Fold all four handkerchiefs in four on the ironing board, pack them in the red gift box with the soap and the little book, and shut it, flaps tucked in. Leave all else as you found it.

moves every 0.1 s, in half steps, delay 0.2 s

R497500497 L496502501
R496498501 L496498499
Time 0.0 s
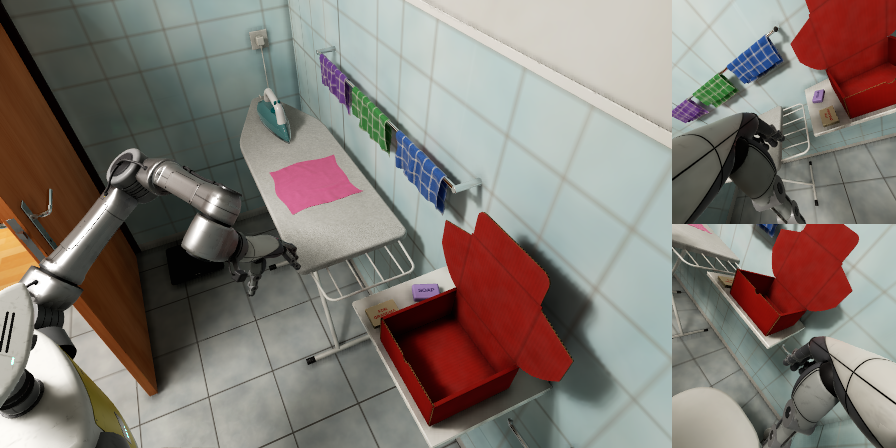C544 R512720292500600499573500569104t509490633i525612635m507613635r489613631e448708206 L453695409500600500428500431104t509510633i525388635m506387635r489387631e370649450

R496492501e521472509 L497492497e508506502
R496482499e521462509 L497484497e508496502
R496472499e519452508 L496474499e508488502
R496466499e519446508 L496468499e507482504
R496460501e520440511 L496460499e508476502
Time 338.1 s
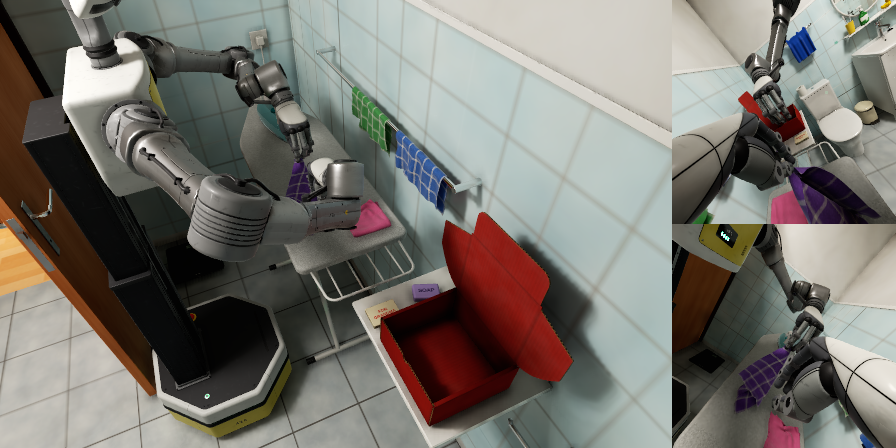C544 R479679466490596528466471589013t516536634i525565636m506565635r489566631e456603364 L463677507513597479449525582000t519449632i526439636m506444633r489445631e404655614

R502496509494500499500t499495500i500505500m500505500r500505500 L505488505500494500500t501487494
R502496509495500497500t500498500i500502500m500502500r500502500 L503490505500494500500t501487494
R501498506497500497500t499496500i500504500m500504500r500504500 L501492504t501487494
R497498503t499494500i500506500m500507500r500506500 L500494502500498500500t501487494
Rt499491500i500509500m500509500r500509500 Lt501487494
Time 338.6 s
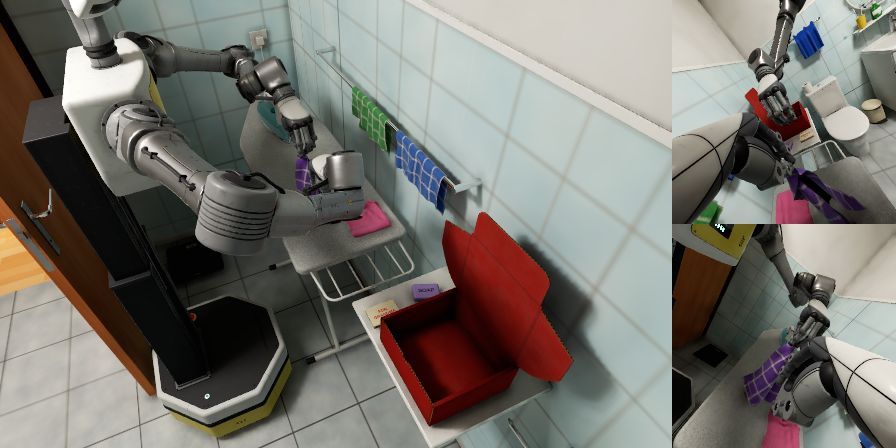C544 R480679468492597523465475591021t515532634i524570636m506569635r489570632e458603366 L465675508514597479445525580000t519449632i526439636m506444633r489445631e405654614

Lt501487494
Lt501487494
Lt501487494
Lt501487494
Lt501487494
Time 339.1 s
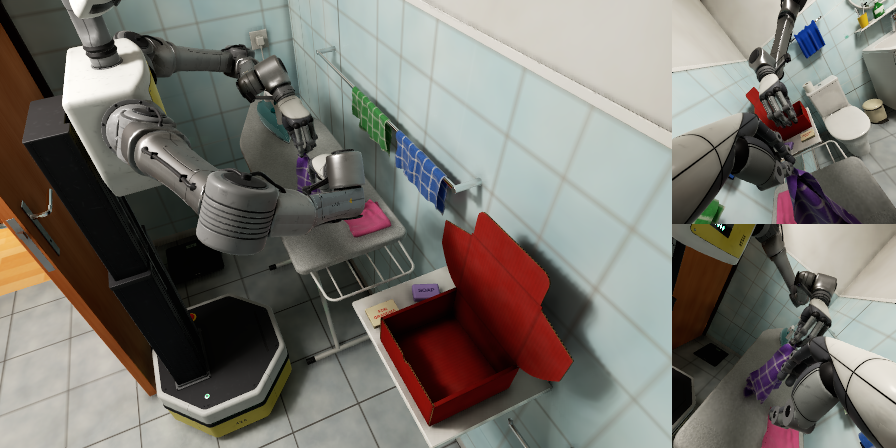C544 R480679468492597523465475591039t514523634i525579636m506578635r489579632e458603366 L465675508514597480445524580000t519449632i526439636m506444633r489445631e405654614

Lt501487494
Lt501487494
Lt501487494
Lt501487494
Lt501487494
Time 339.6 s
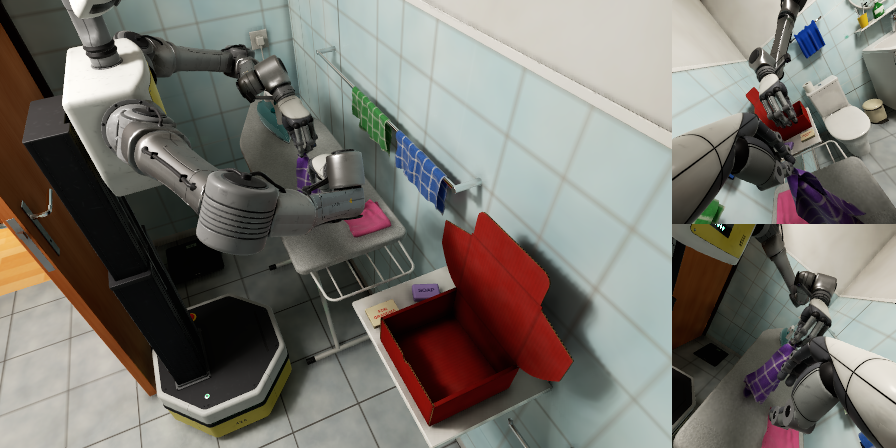C544 R480679468492597523465475591039t514523634i525579636m506578635r489579632e458603366 L465675508514597480445524580000t519449632i526439636m506444633r489445631e405654614

Lt501487494
Lt501487494
Lt501487494
Lt501487494
Lt501487494
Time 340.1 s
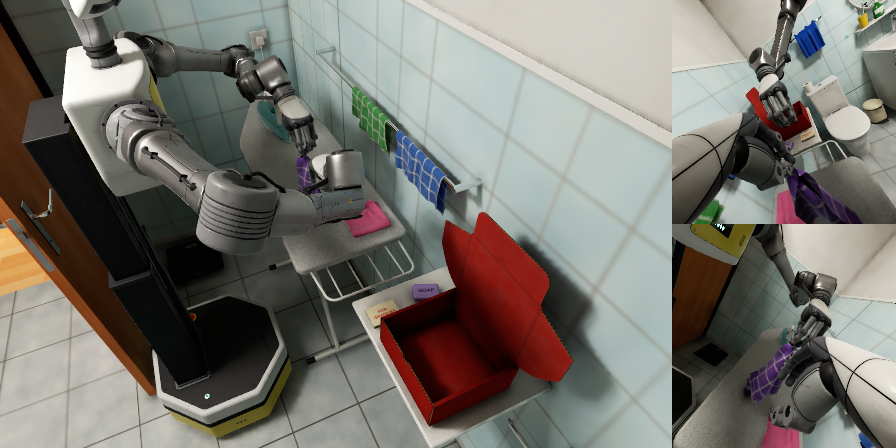C544 R480679468492597523465475591039t514523634i525579636m506578635r489579632e458603366 L465675508514597480445524580000t519449632i526439636m506444633r489445631e405654614

Lt501487494
Lt501487494
Lt501487494
Lt501487494
Lt501487494
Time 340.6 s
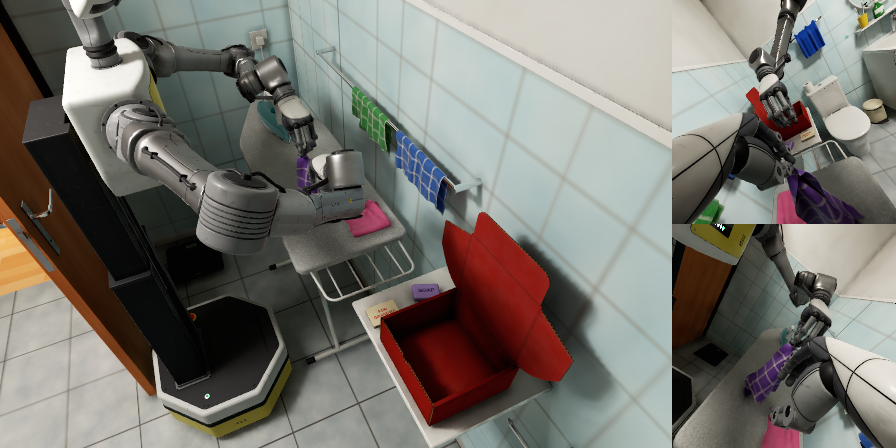C544 R480679468492597523465475591039t514523634i525579636m506578635r489579632e458603366 L465675508514597480445524580000t519449632i526439636m506444633r489445631e405654614

Lt501487494
Lt501487494
Lt501487494
Lt501487494
Lt501487494
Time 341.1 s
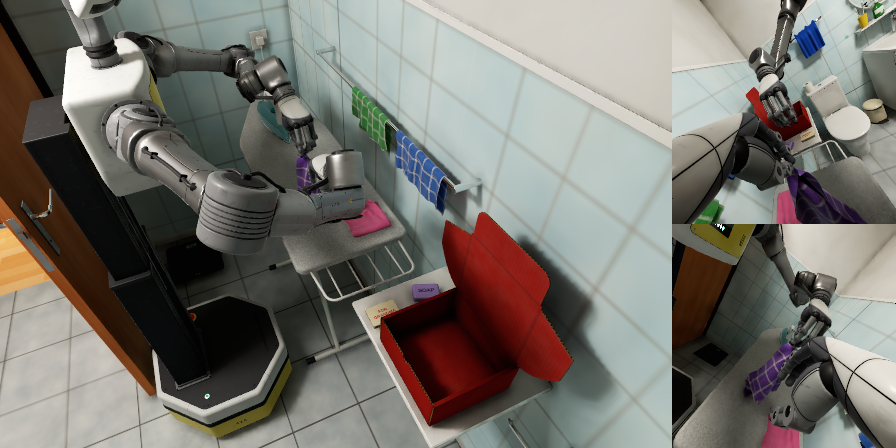C544 R480679468492597523465475591039t514523634i525579636m506578635r489579632e458603366 L465675508514597480445524580000t519449632i526439636m506444633r489445631e405654614

Lt501487494
Lt501487494
Lt501487494
Lt501487494
Lt501487494
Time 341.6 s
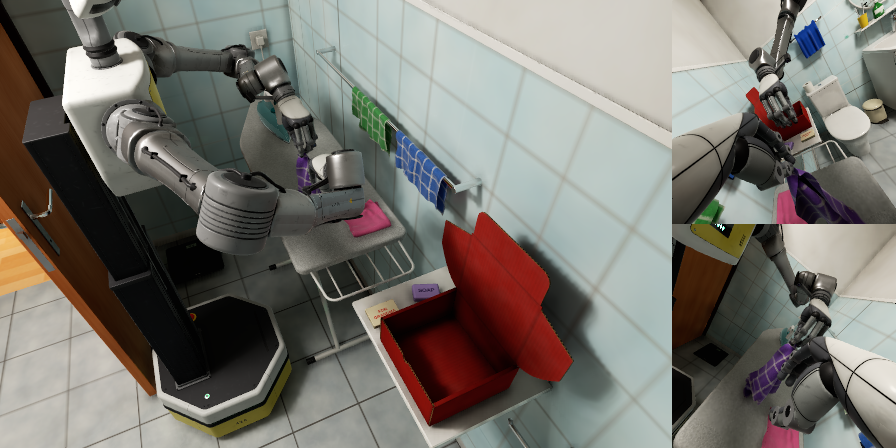C544 R480679468492597523465475591039t514523634i525579636m506578635r489579632e458603366 L465675508514597480445524580000t519449632i526439636m506444633r489445631e405654614

Lt501487494
Lt501487494
Lt501487494
Lt501487494
Lt501487494
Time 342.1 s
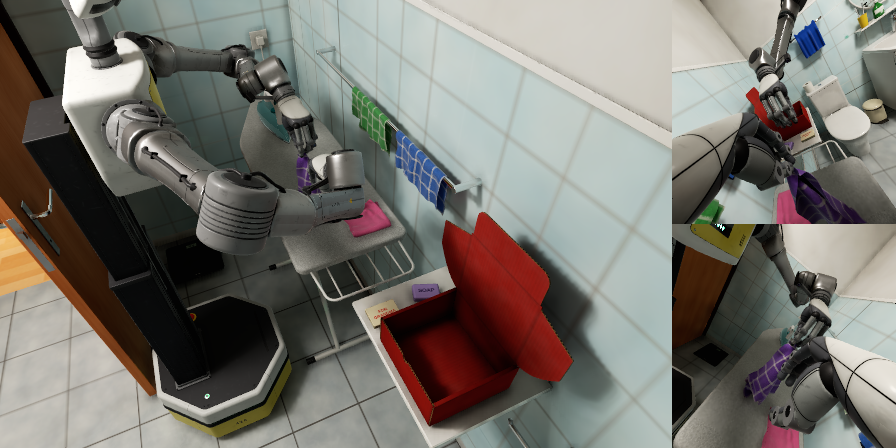C544 R480679468492597523465475591039t514523634i525579636m506578635r489579632e458603366 L465675508514597480445524580000t519449632i526439636m506444633r489445631e405654614

Lt501487494
Lt501487494
Lt501487494
Lt501487494
Lt501487494
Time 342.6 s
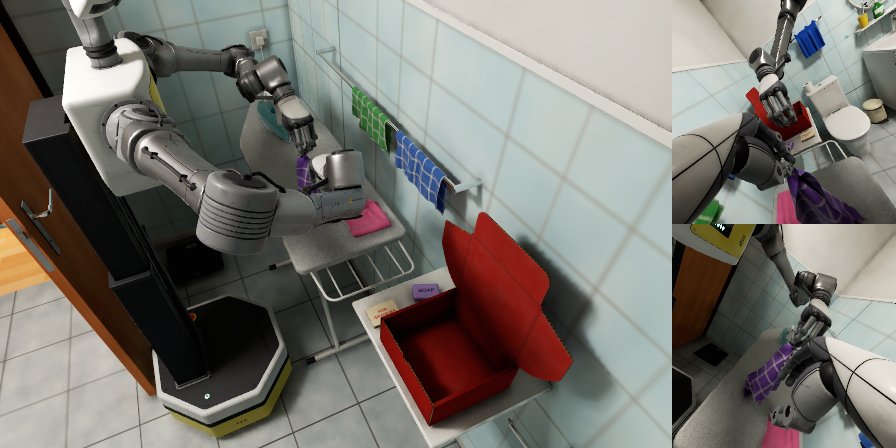C544 R480679468492597523465475591039t514523634i525579636m506578635r489579632e458603366 L465675508514597480445524580000t519449632i526439636m506444633r489445631e405654614

Lt501487494
Lt501487494
Lt501487494
Lt501487494
Lt501487494
Lt501487494
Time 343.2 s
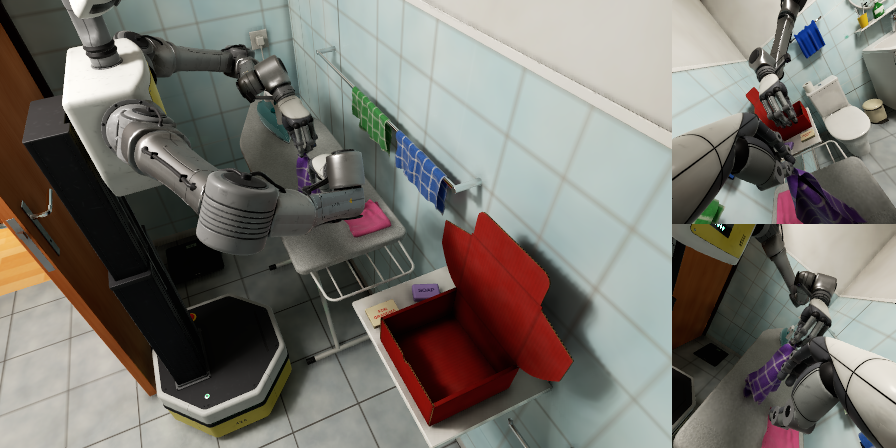C544 R480679468492597523465475591039t514523634i525579636m506578635r489579632e458603366 L465675508514597480445524580000t519449632i526439636m506444633r489445631e405654614

Lt501487494
Lt501487494
Lt501487494
Lt501487494
Lt501487494
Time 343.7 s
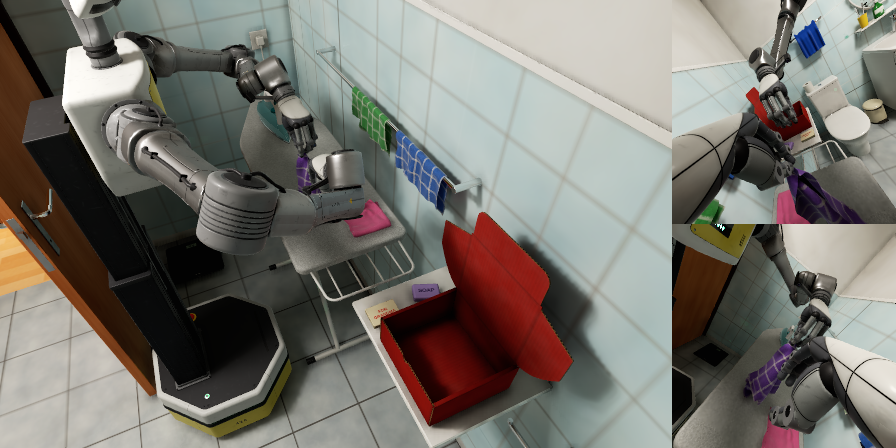C544 R480679468492597523465475591039t514523634i525579636m506578635r489579632e458603366 L465675508514597480445524580000t519449632i526439636m506444633r489445631e405654614

Lt501487494
R498498501500502502500 L497498503500498500500t501487494
R498500501501504504500 L497496503500496500500t501487494
R498502501503506505500 L499494504500496500500t501487494
R498504500505510505500t500499500m500501500 L501492506500494500500t501487494
R500504500506512510500 L502490509502490500500t501487494
R500506502507516512500i500501500r500501500 L502490509502488500500t501487494
R500508502509518512500 L506488510500486500500t501487494
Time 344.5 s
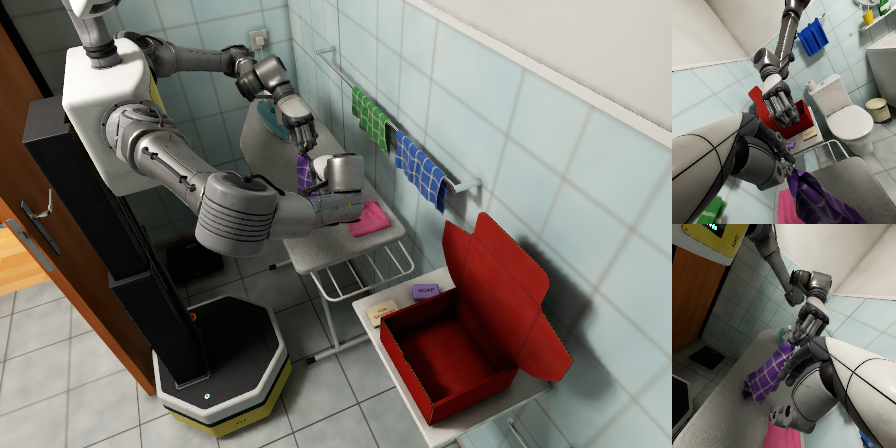C544 R480680468488596526472472592040t514523634i525579636m506579635r489579632e457604365 L466674509514597480441524577000t519449632i526439636m506444633r489445631e405654614

R500510502511522515500t500499500m500501500 L506488512500484500500t501487494
R499510504512524517500 L505486514500484498500t501487494
R499510506514524520500i500501500 L505484514500482500500t501487494
R497512505514526520500 L507484514502482500500t501487494
R499514506514526518500t500499500r500501500e492520492 L507486512502482500500t501487494
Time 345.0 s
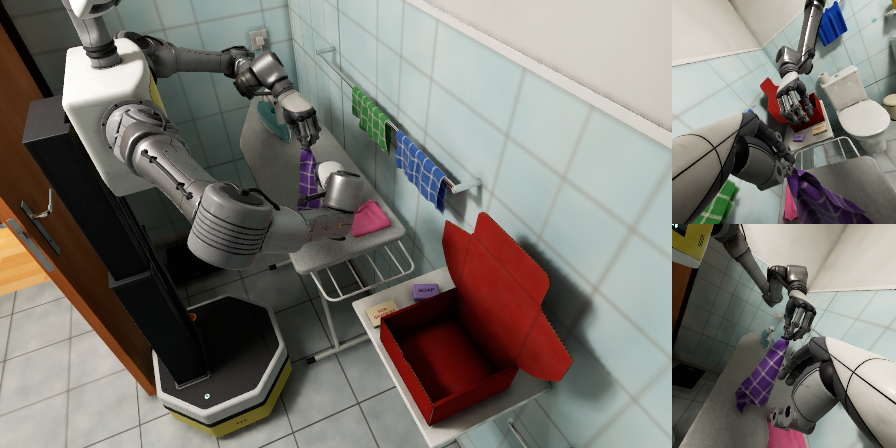C544 R480682469480591538494461592042t514522634i525580636m506580635r489580632e454608362 L468671512517597483431524569000t519449632i526439636m506444633r489445631e405655614

R499514506514526518500 L507486512502482500500t501487494
R497514505514526520500t500499500m500501500 L507486512500482500500t501487494
R496514507512526519500 L507486512500482500500t501487494
R496512507512526517500t500499500i500501500r500501500 L506488512502482500500t501487494
R496512507512526517500 L507488512502480500500t501487494
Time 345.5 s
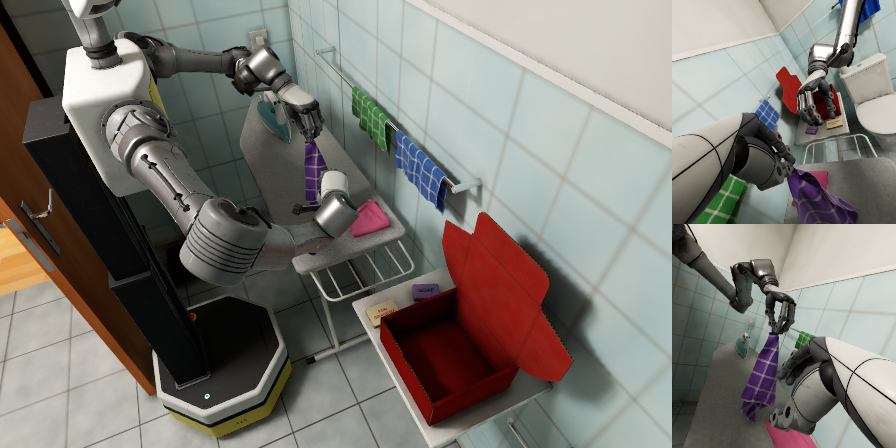C544 R481686471475579555526451583044t514521634i525580636m506581635r489581632e451614359 L471667515518597486420523555000t519449632i526439636m506444633r489445631e407655612

R496514509514526520500t500499500m500501500 L507488512502480500500t501487494
R495514511514526520500 L507490512502482500500t501487494
R496514509512526517500t500499500i500501500r500501500 L506490512502482500500t501487494
R493514511512526517500 L506492512500482498500t501487494
R494510509511520515500e462566485 L504492509500486498500t501487494
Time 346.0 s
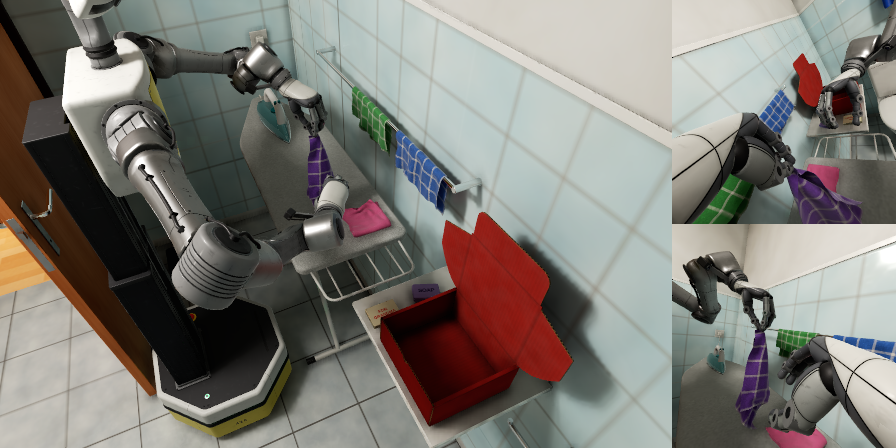C544 R481690473475569569551449569045t514520634i525581636m506582636r489582632e445625355 L474665518519598491412521542000t519449632i526439636m506444633r489445631e410655610

Re462562487 Lt501487494
R498498501500504500500e465556492 Lt501487494
Re470550495 Lt501487494
Re474548498 Lt501487494
Re479544501 Lt501487494
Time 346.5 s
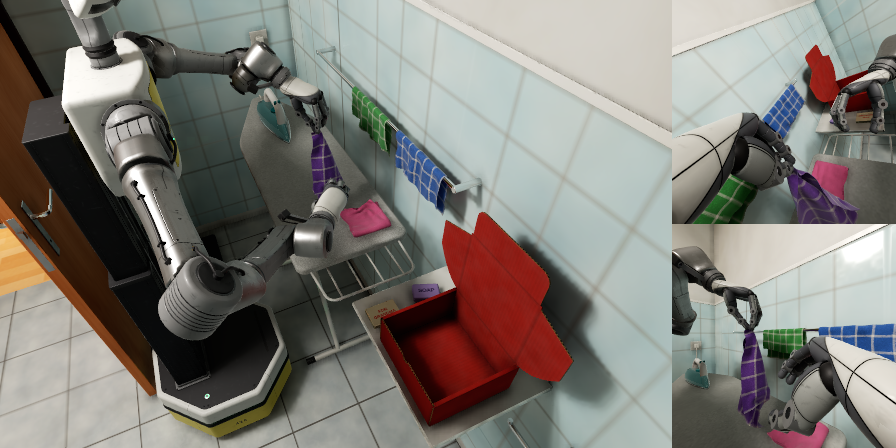C544 R480691474478563575563450560046t513520634i525582636m506582636r489583632e436639352 L475664520520598492409522535000t519449632i526439636m506444633r489445631e411655609

Re481542504 Lt501487494
R498498501502500500500e483540504 Lt501487494
Re482540506 Lt501487494
Re484538507 Lt501487494
Re484540509 Lt501487494
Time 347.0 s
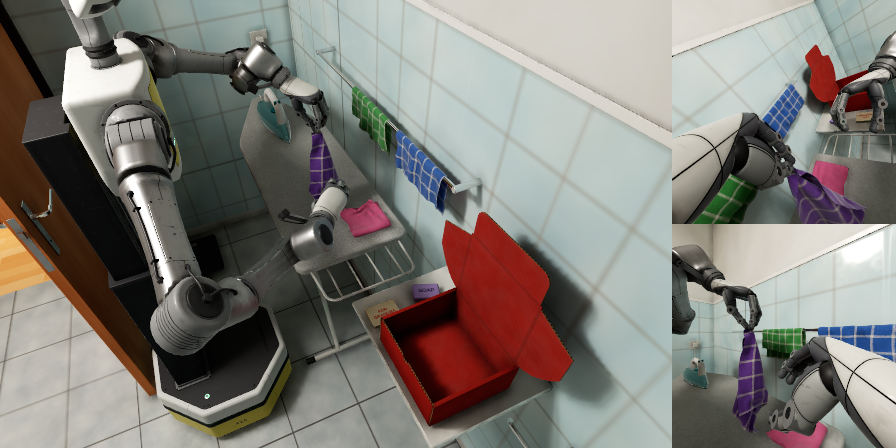C544 R480691474479563575563450560046t513519634i525582636m506582636r489583632e430650352 L475664520520598492409522535000t519449632i526439636m506444633r489445631e411655609

Re481542510 Lt501487494
Re481544512 Lt501487494
Re478550515 Lt501487494
Re477552517 Lt501487494
R496498501502500500500m500501500e475552521 L498498501500498500500t501487494
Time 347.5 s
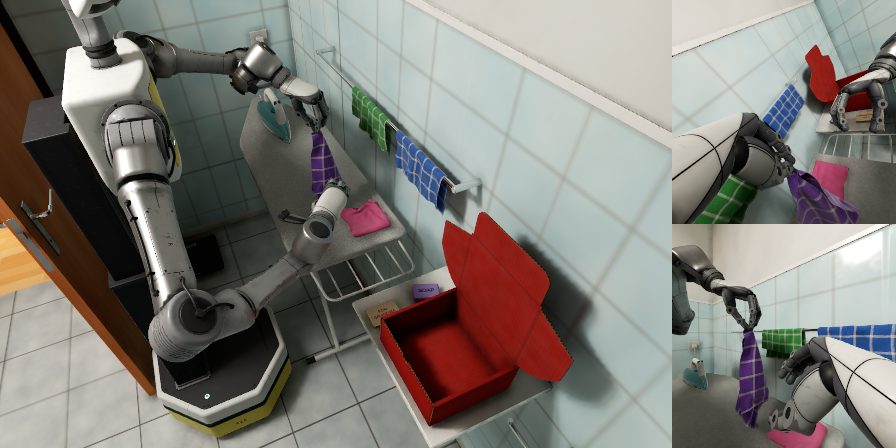C544 R480691474479563575563450560046t513519634i525582636m506582636r489583632e424661355 L475664520520598492409522535000t519449632i526439636m506444633r489445631e411655609

R495504505506510508500e469550519 L501496506500492500500t501487494
R496512507510520517500 L504494509500486500500t501487494
R495514511512524519500 L506494510502482500500t501487494
R495514513512526519500 L506494510501480502500t501487494
R493514513514526520500 L506494510500478502500t501487494
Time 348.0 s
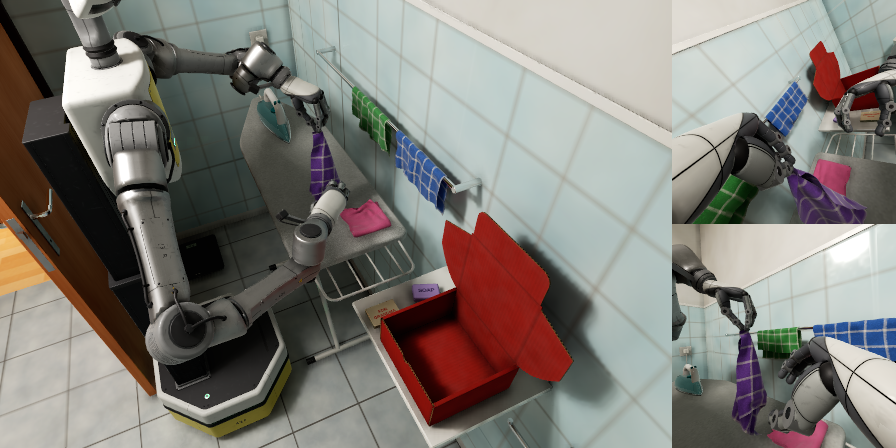C544 R480693475481557580572453551047t513519634i525582636m507583636r489583632e415673359 L476663521521598494407521528000t519449632i526439636m506444633r489445631e412655607

R493514513514526520500 L508494510500478500500t501487494
R492514515512526519500 L506494510500480500500t501487494
R492514517512526519500 L506496510500480500500t501487494
R492514519514526518500 L506496510502480500500t501487494
R491516521514526518500 L506496510502478500500t501487494
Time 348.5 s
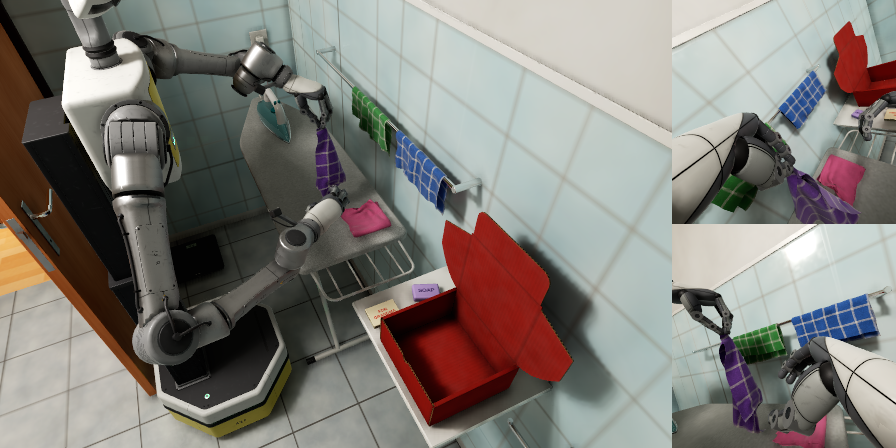C544 R480696479492545589589463527047t513519634i525582636m507583636r489583632e404683364 L479662523520598497403520510000t519449632i526439636m506444633r489445631e416655603

R491514521512526519500 L506494510500478500500t501487494
R491514521512524519500 L506494510500480500500t501487494e513492487
R489516522512524519500 L506496510500480500500t501487494
R488514524514526520500 L506496510500480500500t501487494
R490514524514526520500e459540554 L506496510500480502500t501487494
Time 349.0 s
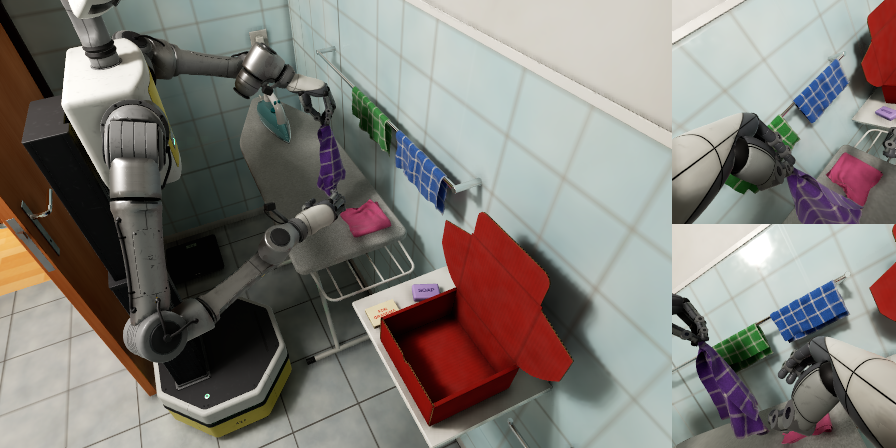C544 R479700484506533594598478501047t513519634i525582636m507583636r489583632e391694374 L481662526519598502402519491000t519449632i526439636m506444633r489445631e419654599

R490516524512526519500 L506496510501478502500t501487494e519478490
R490516524512526519500 L506496508502478500500t501487494e521462499
R488514526512526519500 L506496508500480500500t501487494e518456502
R488512526512522517500 L504496507500482500500t501487494e515466499
R490510524510520517500 L504496507500484500500t501487494e513474497
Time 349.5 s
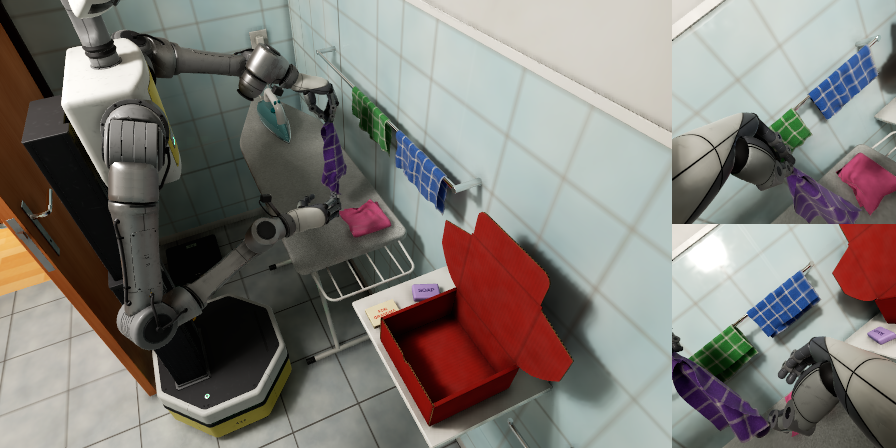C544 R477705491525524594597500474047t513519634i525582636m507583636r489583632e379704390 L484661528517598505406518471000t519449632i526439636m506444633r489445631e424648597

R491510521509518514500 L503498507500486500500t501487494e511478496
R492510517507516512500 L503498505500488500500t501487494e509478498
R492506515506512510500 L501496502500490500500t501487494e509478498
R495504511504510507500 L500498502500492500500t501487494e509476498
R496502507503506505500 L500498502500494500500t501487494e505478503
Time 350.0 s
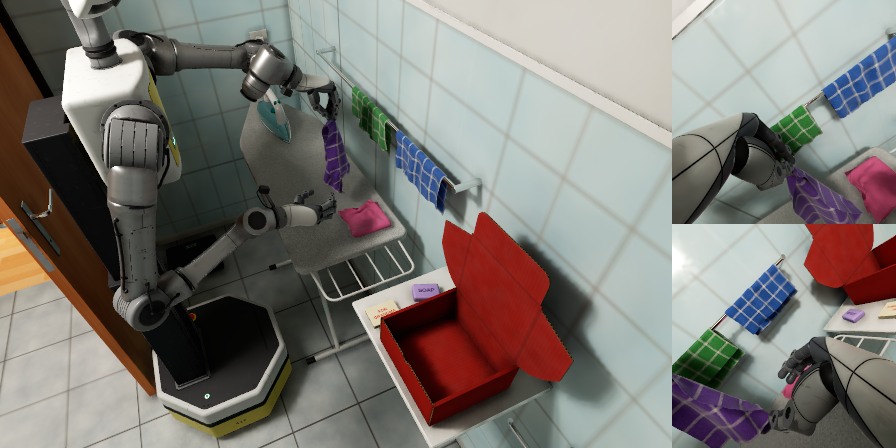C544 R476707496536520591591514461047t513519634i525582636m507583636r489583632e369708405 L485661530517598507410518460000t519449632i526439636m506444633r489445631e427642596

R497502503501504502500e500502510 Lt501487494e503480505
Re503500503 Lt501487494
Lt501487494
Lt501487494
Lt501487494
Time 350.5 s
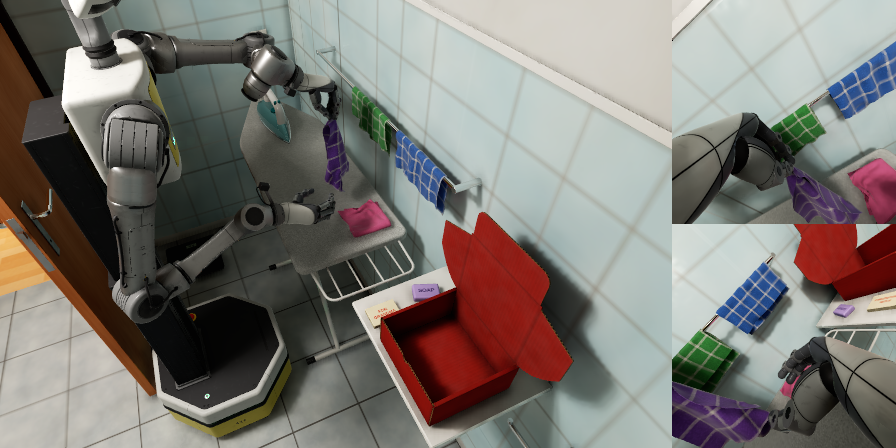C544 R476708497540520590589517457047t513519634i525582636m507583636r489583632e368709408 L485661530516598508412518457000t519449632i526439636m506444633r489445631e427638597

Lt501487494
Lt501487494
Lt501487494
Lt501487494
Lt501487494
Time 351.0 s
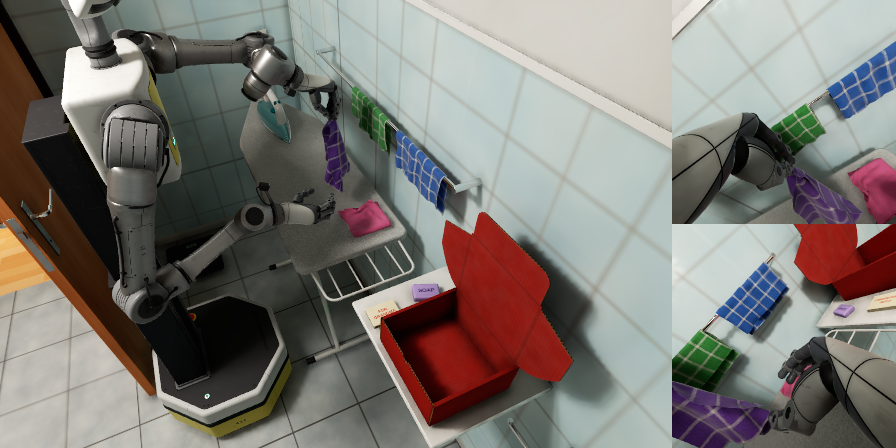C544 R476708497540520590589517457047t513519634i525582636m507583636r489583632e368709408 L485661530516598508412518457000t519449632i526439636m506444633r489445631e427638597

Lt501487494
Lt501487494
Rm500499500 Lt501487494
R497498503500502500500 Lt501487494
R498498508t500501500i500499500r500499500 Lt501487494
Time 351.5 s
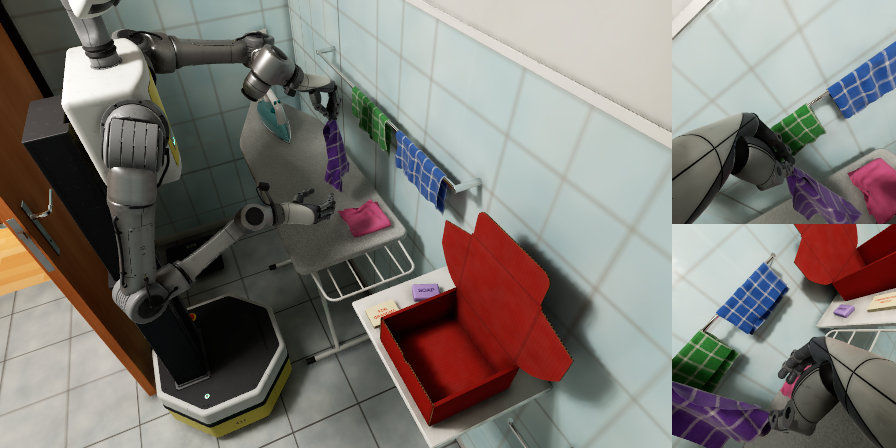C544 R476708497540520590589517457047t513519634i525582636m507583636r489583632e368709408 L485661530516598508412518457000t519449632i526439636m506444633r489445631e427638597

R500498516499506498500r500498500 L498498501t501487494
R503498523499510496500t500507499i500495499m500498499r500495500 Lt501487494
R505498530499512496500t500502500i500498500m500498500r500498500 Lt501487494
R506498534499512496500m500499500r500497500e485508574 Lt501487494
R506498534499514496500t500505500i500497500m500498500r500496500e490506570 Lt501487494
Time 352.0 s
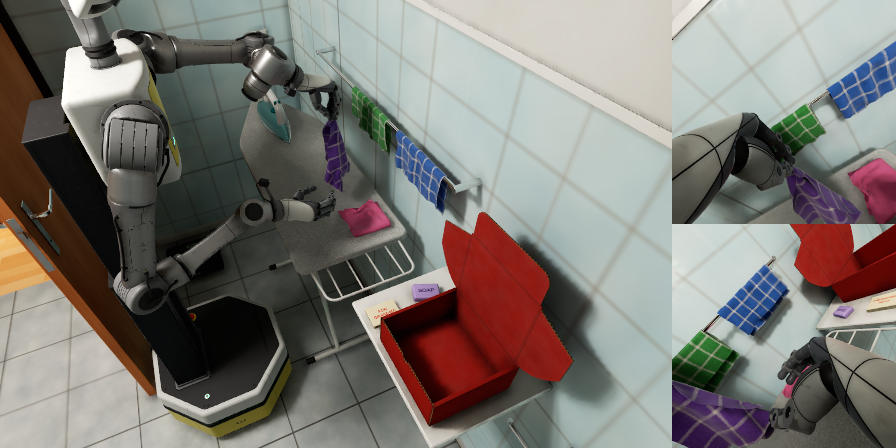C544 R477708501546519587586515451040t514524634i525579635m506581635r489579632e364710419 L486661530516598508412518457000t519449632i526439636m506444633r489445631e427638597

R507498532499514496500t500501500i500498500r500498500e499504557 Lt501487494
R508500528499514496500t500503500i500495500m500495500r500496500e508504545 Lt501487494
R510500527499512496500t500503500i500495500m500495500e513504540 Lt501487494
R511500525501508496500i500496500m500495500e520506529 Lt501487494
R513498524500504498500t500503500m500499500e529508515 Lt501487494
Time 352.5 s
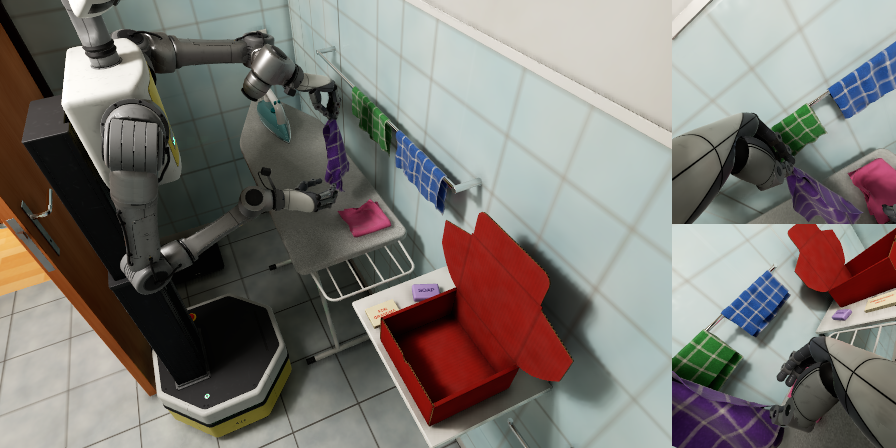C544 R481708510558518580579511440031t515527634i525573635m506575635r489574632e363711434 L485661530516598508412518457000t519449632i526439636m506444633r489445631e427638597

R513500522t501510498i500494499m500498500e536510504 Lt501487494
R513502522t500501500i500499500m500499500e539508501 Lt501487494
R511502521i500502500e539508501 Lt501487494
R512502519t499495501e539508501 Lt501487494
R512504517e537508500 Lt501487494
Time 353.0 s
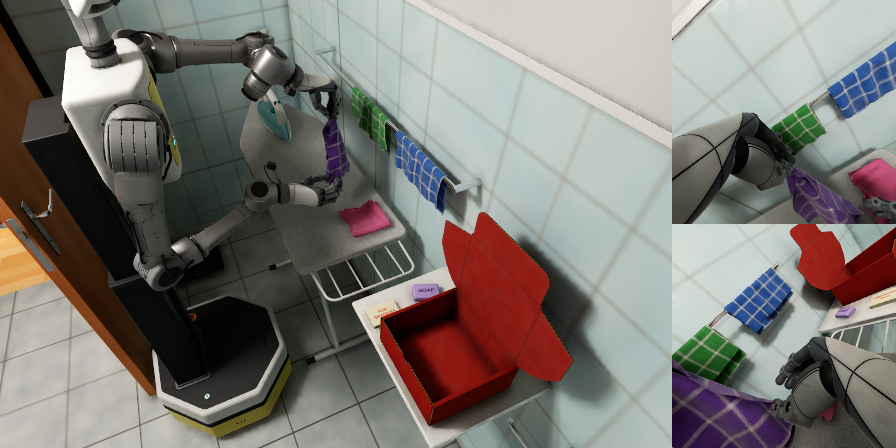C544 R484708516559518579579510439025t515531634i525571635m506573635r489573632e372713436 L486661530516598508412518457000t519449632i526439636m506444633r489445631e427638597

R513504515t500499500e537506498 Lt501487494
R510502511e534504496 Lt501487494
R507502506e528504492 Lt501487494
Re522502493 Lt501487494
Lt501487494
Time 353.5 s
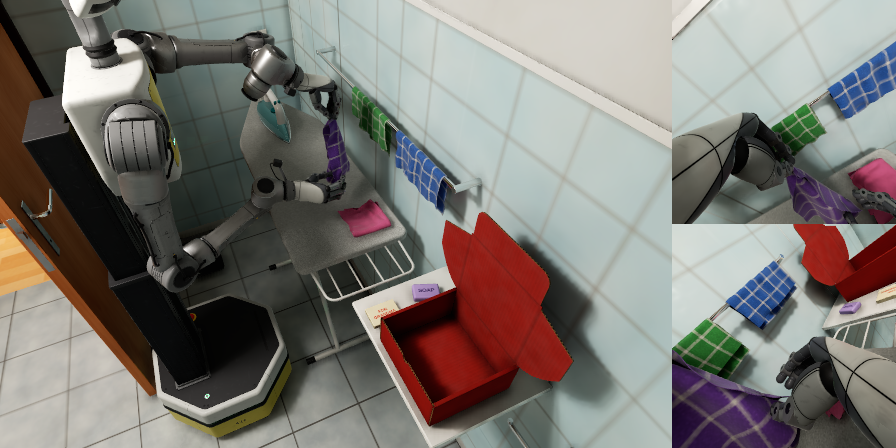C544 R488710520559518579579510439028t515529634i525573635m506573635r489573632e380715434 L485661530516598508412518457000t519449632i526439636m506444633r489445631e427638597

Lt501487494
Lt501487494
Lt501487494
Lt501487494
R498498500 Lt501487494
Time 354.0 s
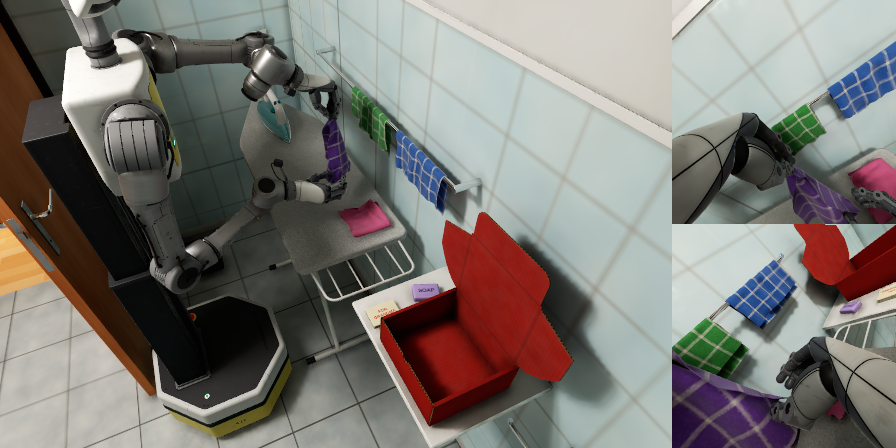C544 R488710520559518579579510439028t515529634i525573635m506573635r489573632e381715434 L485661530516598508412518457000t519449632i526439636m506444633r489445631e427638597

Lt501487494
Lt501487494
Lt501487494
R499498498 Lt501487494
Lt501487494
Lt501487494
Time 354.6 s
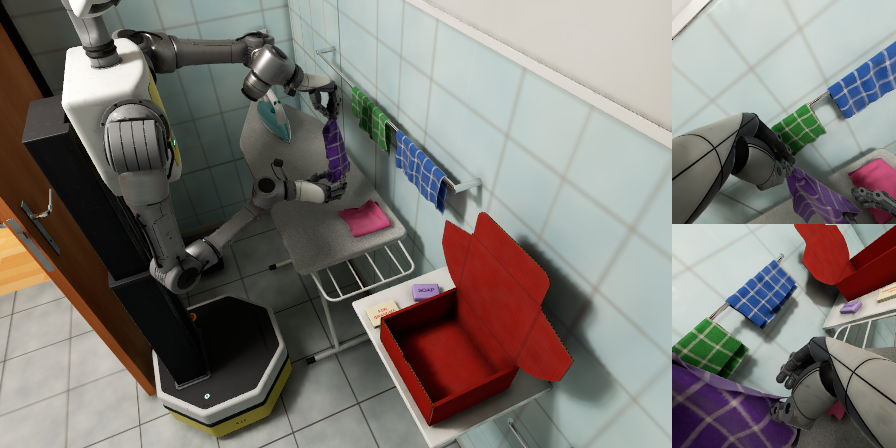C544 R488710520558518579579510439028t515529634i525573635m506573635r489573632e381715434 L485661530516598508412518457000t519449632i526439636m506444633r489445631e427638597

Lt501487494
Lt501487494
Lt501487494
Lt501487494
Lt501487494
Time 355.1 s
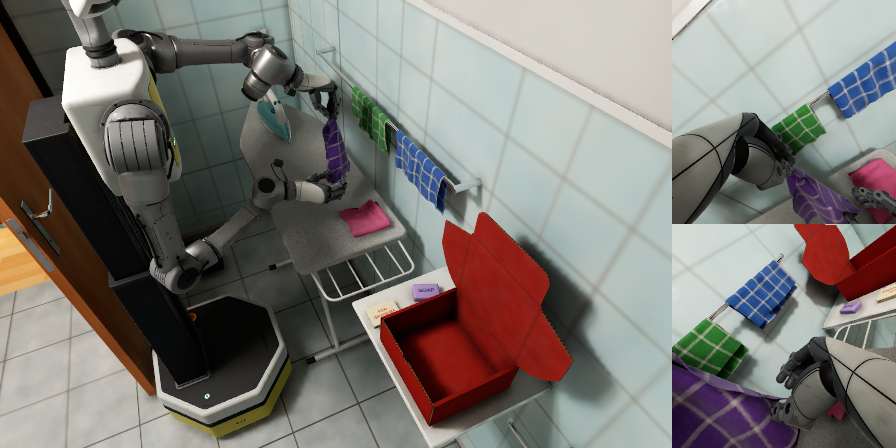C544 R488710519558518579579510439028t515529634i525573635m506573635r489573632e381715434 L485661530516598508412518457000t519449632i526439636m506444633r489445631e427638597

Lt501487494
Rt500501500i500499500m500499500r500498500 Lt501487494
Rt500502500r500496500 Lt501487494
Rt501508498i500496499m500498499r500495500 Lt501487494
Rt500501500i500498500m500499500r500500499 Lt501487494
Rt500504499i500498500m500499500r500498500 Lt501487494
Rt499497501i500501501m500500501r500501500 Lt501487494
Ri500501500r500499500 Lt501487494
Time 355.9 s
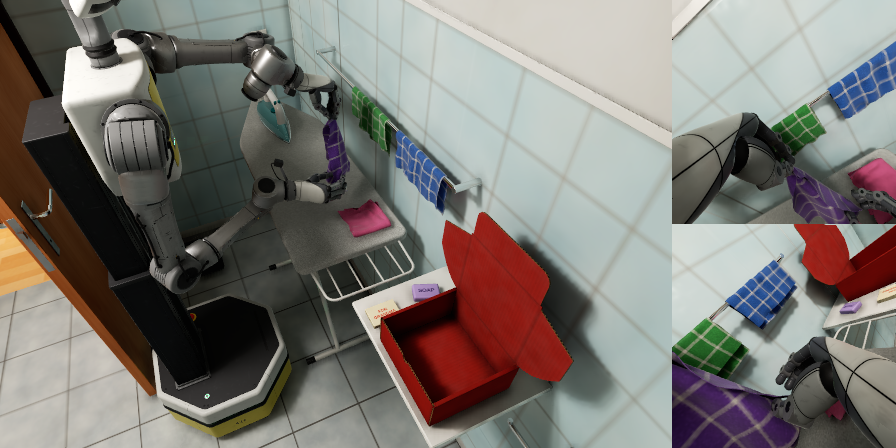C544 R488710519558518579579510439021t516533633i525570635m506571635r489569631e381715434 L485661530516598508412518457000t519449632i526439636m506444633r489445631e427638597

Rt500505499i500496499m500498499r500497500 Lt501487494
Rt500500501i500499500m500499500r500500501 Lt501487494
Rt500503500i500499500m500499500r500499500 Lt501487494
Rt500509498i499496499m500497500r500497500 Lt501487494
Rt500501500i500498500m500498500r500499500 Lt501487494
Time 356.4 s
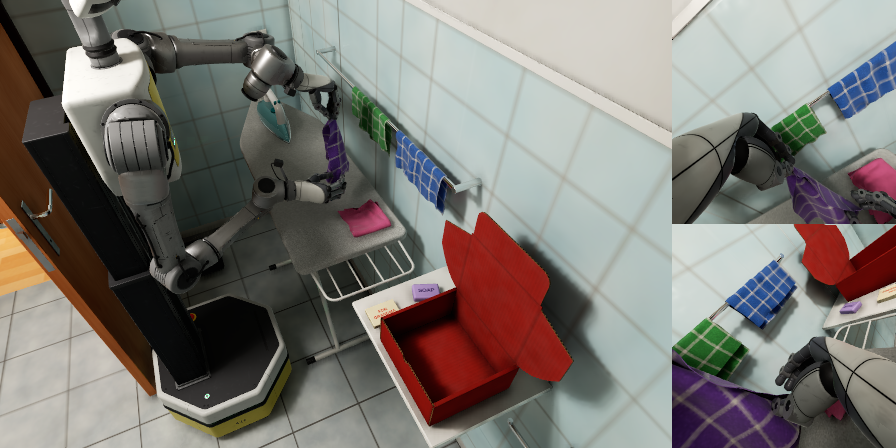C544 R488710519558518579579510439020t516534634i525569635m506570635r489568632e381715434 L485661530516598508412518457000t519449632i526439636m506444633r489445631e427638597

Rt500501500r500498500 Lt501487494
Rt500506498i500497499m500498499r500497500 Lt501487494
Rt500499500i500499500m500498500r500500499 Lt501487494
Rt499499500m500499500r500498500 Lt501487494
Rt500504499i500497500m500499500 Lt501487494
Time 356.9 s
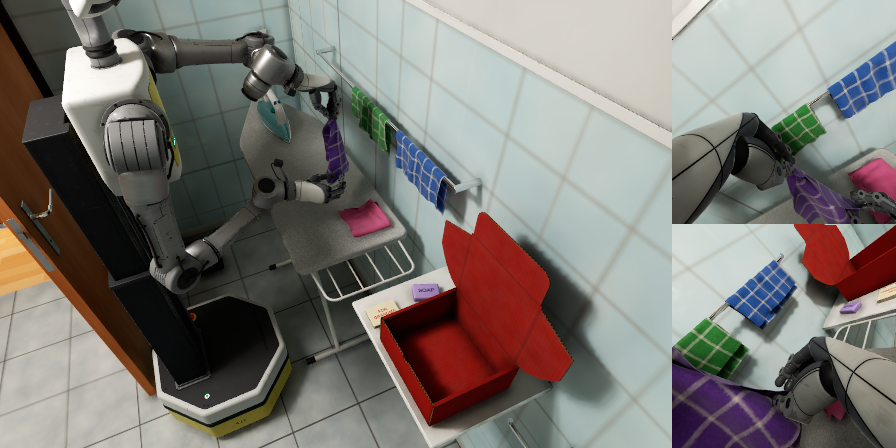C544 R488710519558518579579510439008t517541632i524564634m506567635r489564631e381715434 L485661530516598508412518457000t519449632i526439636m506444633r489445631e427638597

Rt501515495i499492497m500496498r500498500 Lt501487494
Rt501517494i499491497m500495498r500498500 Lt501487494
Rt498492503i501503502m500500501r500502500 Lt501487494
Rt499496501i500501500m500502501r500499500 Lt501487494
Rt499504499i499496499m500499500r500497500 Lt501487494
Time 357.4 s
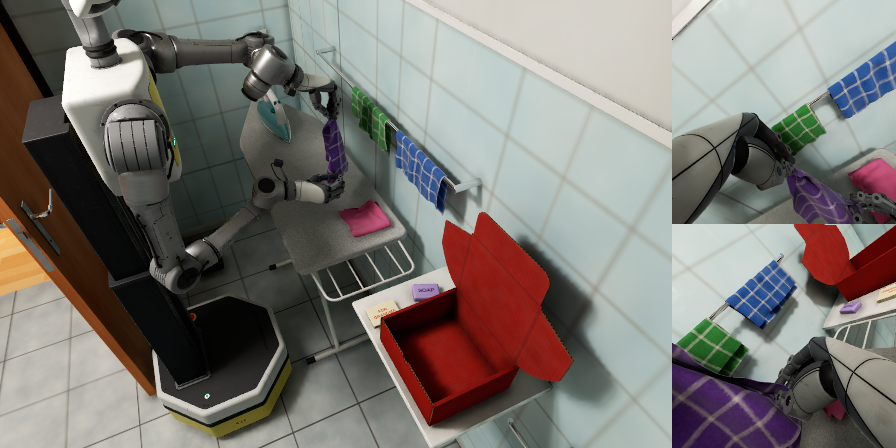C544 R488710519558518579579510439003t518543632i525562635m506564634r489563631e381715434 L485661530516598508412518457000t519449632i526439636m506444633r489445631e427638597

Rt501512496i499493498m500496499 Lt501487494
Rt501514495i499492498m500495499 Lt501487494
Rt501513495i499492497r500499500 Lt501487494
Rt501513495i499491497m500497499r500498500 Lt501487494
Rt501513495 Lt501487494
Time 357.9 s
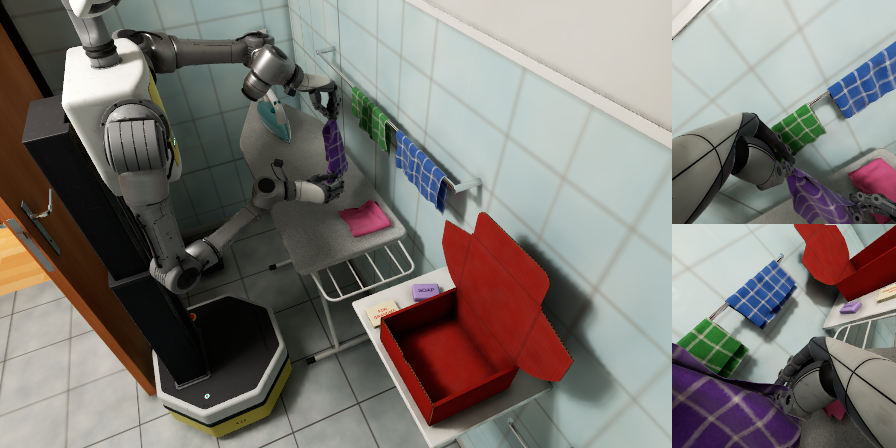C544 R488710519558518579579510439000t518546632i524561634m506560634r489560631e381715434 L485661530516598508412518457000t519449632i526439636m506444633r489445631e427638597

Rt501513495i499490497 Lt501487494
Rt501513494m500497499r500499500 Lt501487494
Rt501514494 Lt501487494
Rt501514494i498490496r500499500 Lt501487494
Rt501514495 Lt501487494
Rt501514495i498489496 Lt501487494
Rt501514494m500497499r500499500 Lt501487494
Rt501514494m500496499 Lt501487494
Rt501514494 Lt501487494
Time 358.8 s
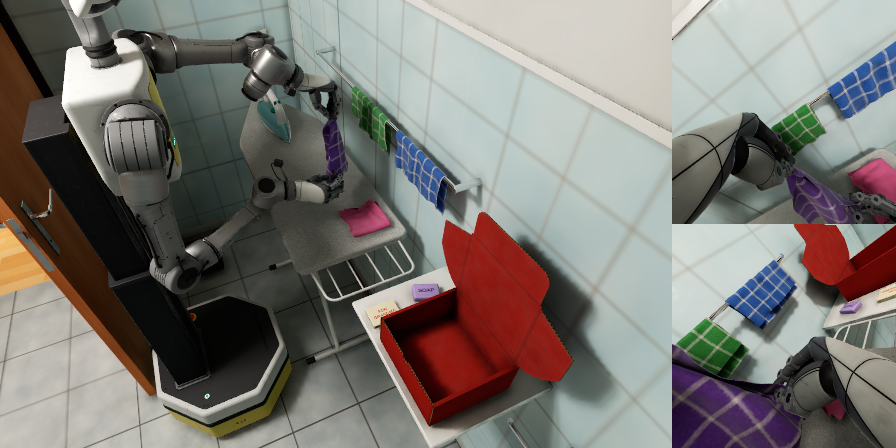C544 R488710519558518579579510439000t518548632i526560635m507559634r489556632e381715434 L485661530516598508412518457000t519449632i526439636m506444633r489445631e427638597

Rt501514494r500499500 Lt501487494
Rt501514494i497488495 Lt501487494
Rt501515494 Lt501487494
Rt501515494 Lt501487494
Rt501515494m499496498 Lt501487494
Rt501515494 Lt501487494
Rt501515494 Lt501487494
Rt501514493 Lt501487494
Rt501514493 Lt501487494
Rt501514493 Lt501487494
Rt501515494 Lt501487494
Rt501515494 Lt501487494
Rt501515494 Lt501487494
Rt501515494 Lt501487494
Rt501515494 Lt501487494
Rt501515494 Lt501487494
Rt501514494 Lt501487494
Rt501514494 Lt501487494
Rt501514494 Lt501487494
Rt501514494 Lt501487494
R498498500498498500500t501514494 Lt501487494e501488504
R499496498496496499500t501514494 L495498503500502500500t501487494e497480514
R499494494493494496500t501514494 L495498505500504500500t501487494e494478519
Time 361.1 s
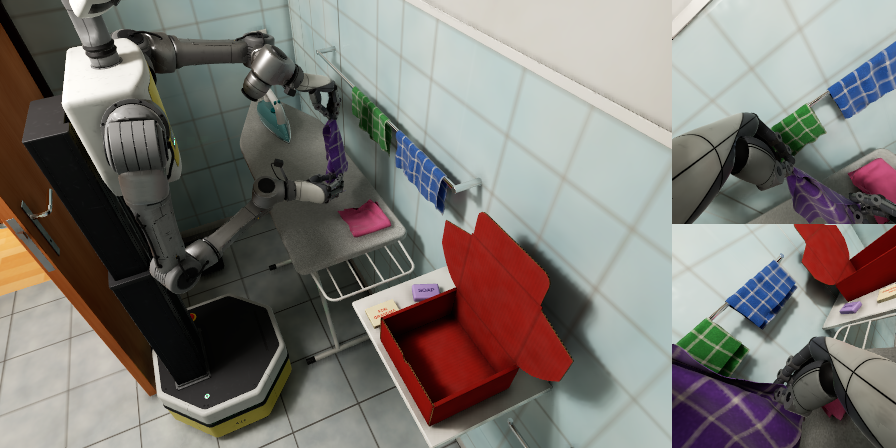C544 R488710519558518579579510439000t518548632i526561635m506559634r489555632e381715433 L485661530516598508412518457000t519449632i526439636m506444633r489445631e428637597

R499492494489490495500t501514494 L492498506500506500500t501487494e491476522
R502488492485486494500t501514494 L489498510500508500500t501487494e488474526
R503486488483484494500t501514494 L489498514500512500500t501487494e483474531
R501484488479480493500t501514494 L488500518500514502500t501487494e477476536
R501482488476478490500t501514494 L487500520500514502500t501487494e472482539
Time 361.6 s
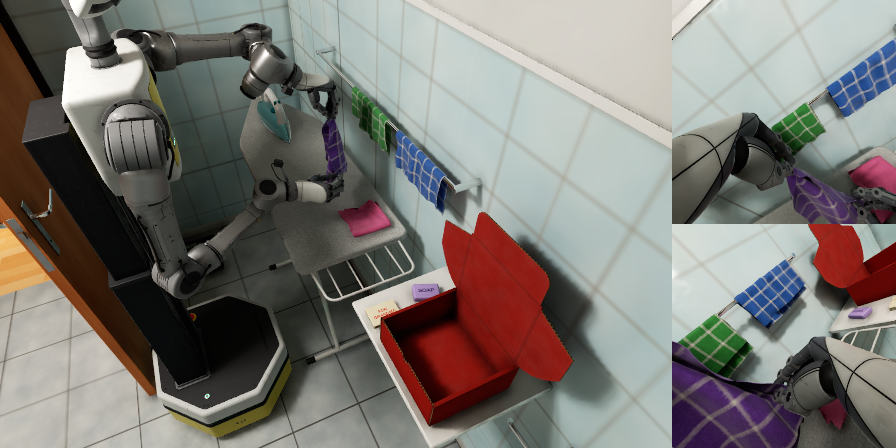C544 R488708518552524582584502446000t518548632i526561635m506559634r489555631e386715426 L484661533517598507409518462000t519449632i526439636m506444633r489445631e425631603

R501480488474478490500t501514494 L485500519500514500500t501487494e471490536
R501480488475478492500t501514494 L485502519500514500500t501487494e469498536
R500480490475478492500t501514494 L485504519500516500500t501487494e467500535
R498478491474476490500t501514494 L485504519498516500500t501487494
R498476491474476490500t501514494 L483504519498514501500t501487494
